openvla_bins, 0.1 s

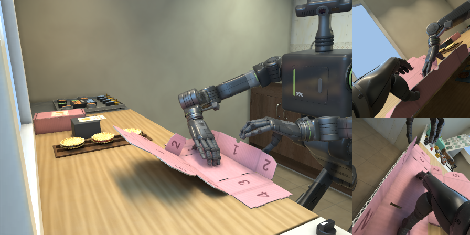R 100 144 995, -3 98 21, 38 20 -90, 96, tips 15 -37 106, 21 129 107, 4 132 108, -12 131 104, -31 124 84. L 235 81 873, -73 65 22, 68 72 12, 67, tips 13 -6 124, 21 -88 125, 4 -88 125, -12 -89 122, -27 -91 109. Base. Camera 1223, -3 -97 -24

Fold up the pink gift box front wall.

128 128 128 128 128 128 255 128 128 128 128 128 128 128 128 128 128 128 128 128 128 128 133 134 120 126 127 107 183 129 128 128 128 128 128 128 128 128 128 128 128 128 128 128 128 128 128
